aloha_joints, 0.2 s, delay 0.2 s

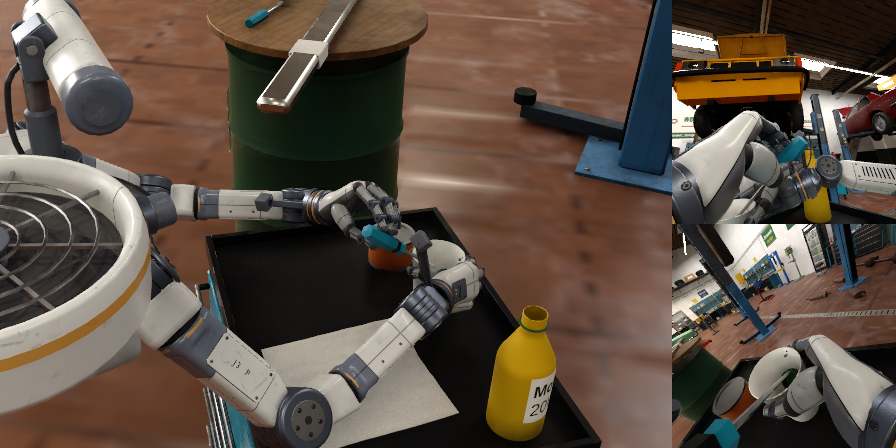R joints 30 29 -21 79 66 -32 42, 615 -132 999, 33 85 -41, 93 -36 2, 79, tips 15 1 125, 21 95 126, 4 95 126, -13 92 122, -27 93 108. L joints 47 15 -53 66 -17 48 96, 487 -119 1110, -10 -97 -22, -39 24 -89, 18, tips 17 -28 124, 21 -62 126, 4 -59 125, -13 -54 120, -28 -57 109. Torso joints 636. Camera -227 -941 1829, 51 67 -54, 80 -59 3
[0.825, 0.260, -0.921, 1.147, -0.304, 0.830, 1.668, 0.19, 0.017, -0.028, 0.124, 0.021, -0.062, 0.126, 0.004, -0.059, 0.125, -0.013, -0.054, 0.120, -0.028, -0.057, 0.109, 0.524, 0.511, -0.372, 1.375, 1.154, -0.564, 0.736, 0.82, 0.015, 0.001, 0.125, 0.021, 0.095, 0.126, 0.004, 0.095, 0.126, -0.013, 0.092, 0.122, -0.027, 0.093, 0.108, 0.636]

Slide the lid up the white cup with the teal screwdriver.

[0.832, 0.263, -0.929, 1.143, -0.318, 0.850, 1.651, 0.04, 0.019, -0.065, 0.108, 0.020, -0.033, 0.112, 0.004, -0.053, 0.123, -0.013, -0.052, 0.120, -0.028, -0.057, 0.109, 0.523, 0.511, -0.371, 1.376, 1.154, -0.563, 0.737, 0.67, 0.015, 0.014, 0.126, 0.021, 0.085, 0.127, 0.004, 0.093, 0.125, -0.012, 0.092, 0.122, -0.027, 0.093, 0.108, 0.636]
